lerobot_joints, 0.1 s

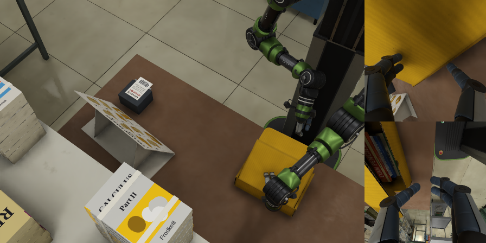R joints -60 -24 133 -34 -77 -117, 281 17 183, 9 21 -97, -100 0 -9, 20, tips 0 -19 145, 12 19 147, -12 18 146. L joints -17 35 51 -1 -90 -130, 549 8 111, -59 -32 -74, 60 44 -67, 90, tips 0 54 146, 12 -53 146, -12 -53 146. Torso joints 734. Base. Camera 1279 115 1730, -43 -30 -85, -53 85 -3
{"right_j1.pos": -60.4, "right_j2.pos": -23.5, "right_j3.pos": 132.8, "right_j4.pos": -33.5, "right_j5.pos": -76.6, "right_j6.pos": -117.4, "right_grip.pos": 16, "right_thumb_x.pos": 0.0, "right_thumb_y.pos": -18.6, "right_thumb_z.pos": 145.2, "right_index_x.pos": 11.5, "right_index_y.pos": 18.5, "right_index_z.pos": 146.9, "right_middle_x.pos": -11.5, "right_middle_y.pos": 18.4, "right_middle_z.pos": 146.3, "left_j1.pos": -17.1, "left_j2.pos": 34.6, "left_j3.pos": 50.9, "left_j4.pos": -0.8, "left_j5.pos": -89.8, "left_j6.pos": -130.0, "left_grip.pos": 71, "left_thumb_x.pos": 0.0, "left_thumb_y.pos": 53.7, "left_thumb_z.pos": 145.7, "left_index_x.pos": 11.5, "left_index_y.pos": -53.2, "left_index_z.pos": 146.4, "left_middle_x.pos": -11.5, "left_middle_y.pos": -52.8, "left_middle_z.pos": 146.4, "t1.pos": 734.2, "forward.pos": 0.0, "left.pos": 0.0, "turn_left.pos": 0.0}

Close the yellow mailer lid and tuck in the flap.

{"right_j1.pos": -59.3, "right_j2.pos": -23.0, "right_j3.pos": 132.5, "right_j4.pos": -33.0, "right_j5.pos": -76.2, "right_j6.pos": -118.4, "right_grip.pos": 16, "right_thumb_x.pos": 0.0, "right_thumb_y.pos": -18.2, "right_thumb_z.pos": 145.4, "right_index_x.pos": 11.5, "right_index_y.pos": 18.7, "right_index_z.pos": 146.6, "right_middle_x.pos": -11.5, "right_middle_y.pos": 17.6, "right_middle_z.pos": 146.5, "left_j1.pos": -17.2, "left_j2.pos": 34.3, "left_j3.pos": 51.4, "left_j4.pos": -1.0, "left_j5.pos": -89.6, "left_j6.pos": -130.0, "left_grip.pos": 70, "left_thumb_x.pos": 0.0, "left_thumb_y.pos": 54.0, "left_thumb_z.pos": 145.7, "left_index_x.pos": 11.5, "left_index_y.pos": -49.9, "left_index_z.pos": 146.7, "left_middle_x.pos": -11.5, "left_middle_y.pos": -53.1, "left_middle_z.pos": 146.4, "t1.pos": 734.1, "forward.pos": -0.1, "left.pos": 0.0, "turn_left.pos": 0.0}
